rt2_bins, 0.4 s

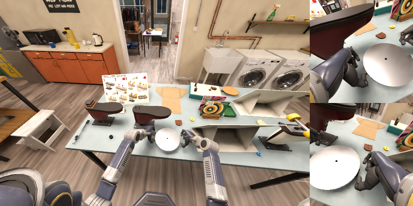R 481 -148 43, 1 42 -91, 100 -4 0, 29, tips 16 17 107, 16 77 107, 6 43 74, -10 40 66, -21 39 59. L 489 42 51, -3 -42 -91, -100 5 1, 29, tips 16 -17 107, 16 -78 108, 7 -44 75, -10 -41 66, -21 -39 59. Base. Camera 115 7 737, 72 6 -69, 8 -100 0

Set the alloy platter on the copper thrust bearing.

0 128 128 128 128 128 128 179 128 128 128 128 128 128 128 128 128 128 128 128 128 128 128 127 127 123 128 128 128 179 128 128 128 128 128 128 128 128 128 128 128 128 128 128 128 128 128 128
